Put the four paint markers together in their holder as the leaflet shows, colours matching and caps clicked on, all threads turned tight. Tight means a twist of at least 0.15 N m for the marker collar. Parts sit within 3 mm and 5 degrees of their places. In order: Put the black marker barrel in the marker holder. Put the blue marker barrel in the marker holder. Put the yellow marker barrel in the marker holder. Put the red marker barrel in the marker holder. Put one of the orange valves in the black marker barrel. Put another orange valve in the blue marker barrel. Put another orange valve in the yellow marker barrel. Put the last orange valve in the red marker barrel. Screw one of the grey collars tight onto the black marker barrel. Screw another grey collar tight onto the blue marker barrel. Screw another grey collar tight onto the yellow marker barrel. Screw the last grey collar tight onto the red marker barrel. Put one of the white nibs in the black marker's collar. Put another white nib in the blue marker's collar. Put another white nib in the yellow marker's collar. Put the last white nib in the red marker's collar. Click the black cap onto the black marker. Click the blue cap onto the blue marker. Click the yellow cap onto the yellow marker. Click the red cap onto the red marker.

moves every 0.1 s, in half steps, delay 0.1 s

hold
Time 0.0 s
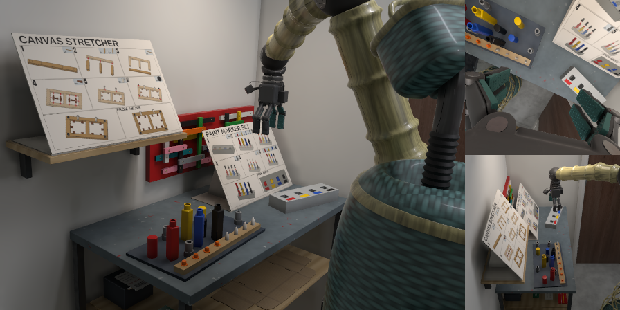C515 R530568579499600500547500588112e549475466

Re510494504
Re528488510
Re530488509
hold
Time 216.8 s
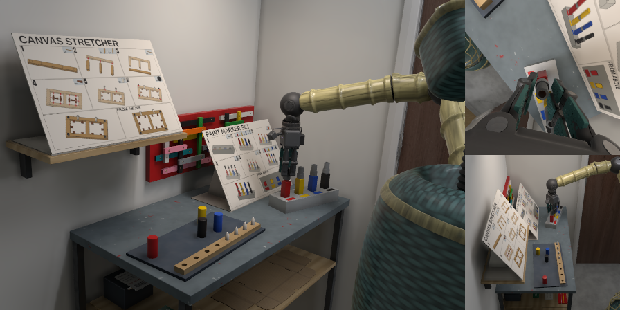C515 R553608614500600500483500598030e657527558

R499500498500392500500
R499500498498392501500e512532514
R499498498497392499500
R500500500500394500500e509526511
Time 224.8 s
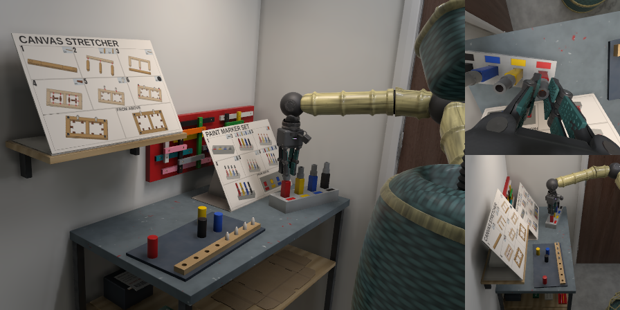C515 R553608614500600500406500467017e662540564

R500498500502604499500
R500498500502604499500e492476490
R500498500502602499500
R500498500502602499500
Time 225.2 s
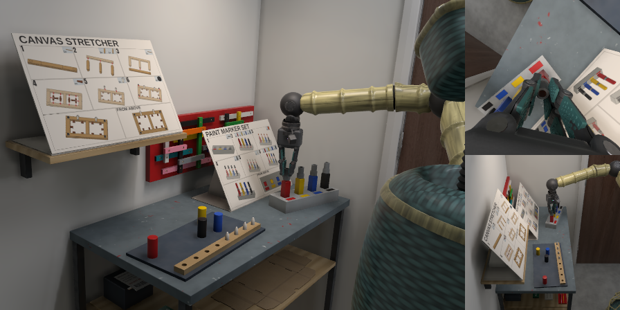C515 R553608614500600500414500551017e660534562

R499498498502604499500e488472487
R499498498502604499500
R500498500502604499500e486472486
R500498500500604500500
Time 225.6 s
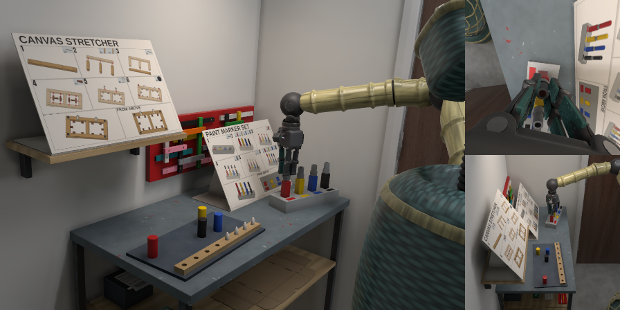C515 R553609614500600500465500594017e658529560

R502498499502602499500
R501498497501602497500e480464482
R499498498501604497500
R500498500501604497500e475464480
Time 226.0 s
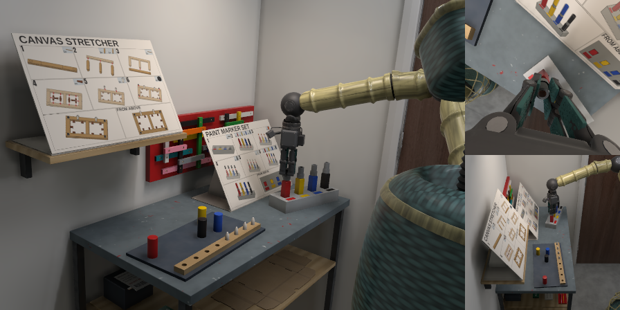C515 R553609614500600500549500587017e653520555

R500498500502604499500
R502498499502604499500
R501498497501602497500e467458472
R499498498501602497500
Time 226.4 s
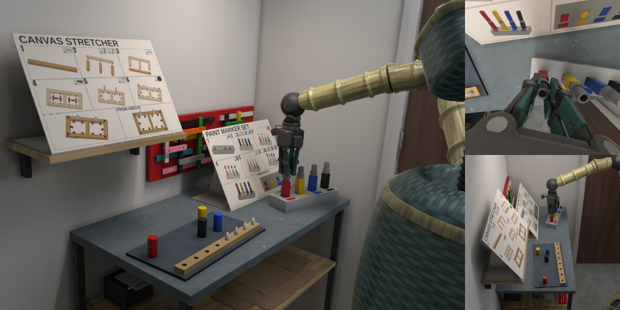C515 R553609614499600500596501527017e647512550

R500498500501604497500e459460469
R502498499501604497500
R502498499501604497500e451460466
R501496497501602497500
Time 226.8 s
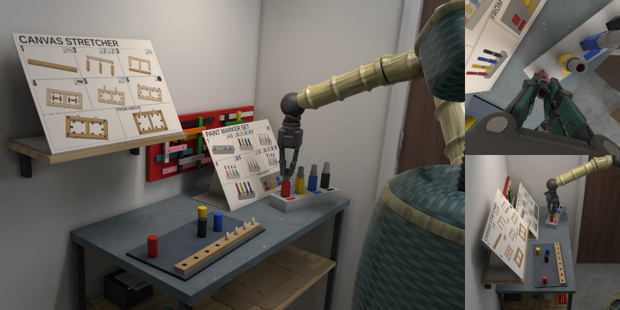C515 R553609614499600500588501452017e638504543

R501496497501602497500e444462463
R499498498501604497500
R500498500501584497500e449472469
R500498500501544497500
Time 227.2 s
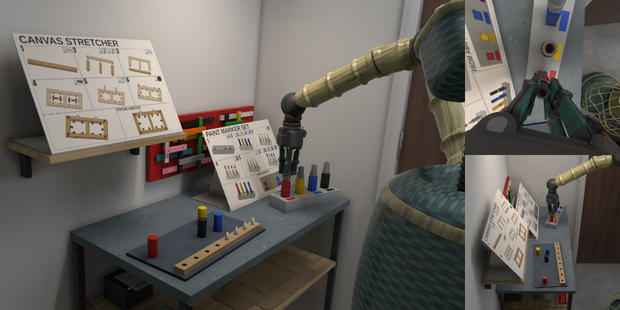C515 R553609614499600500531500405017e627497536

R502498499
hold
hold
hold
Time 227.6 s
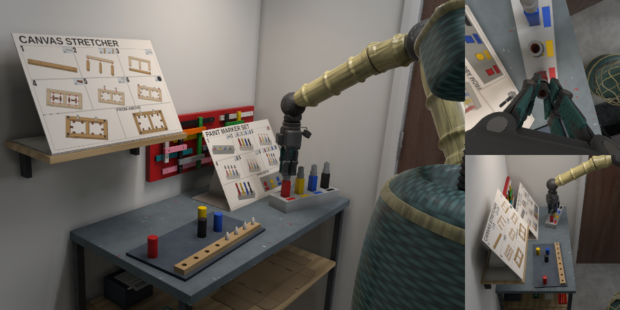C515 R553608614500600500520500402017e626496536

R500498500500484500512
R500498500500464500500
R500500500499432498500e536522524
R497500499499406498500
